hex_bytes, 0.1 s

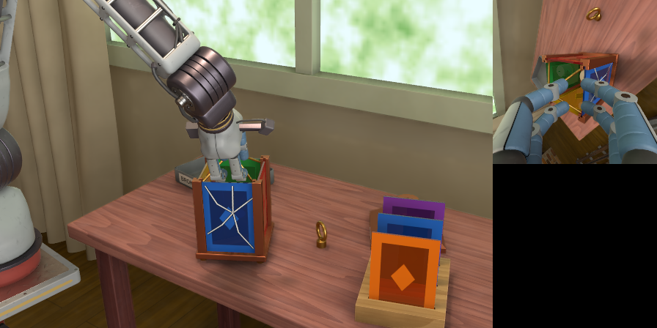R -44 444 1016, 12 79 61, -7 62 -78, 16, tips 18 -16 147, 18 16 147, -18 16 146, -18 -17 146. Base. Camera 658, -2 40 92, 100 4 0

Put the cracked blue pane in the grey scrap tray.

7D181A8008077F7822DE6800800800800800800800800800800800800800800800
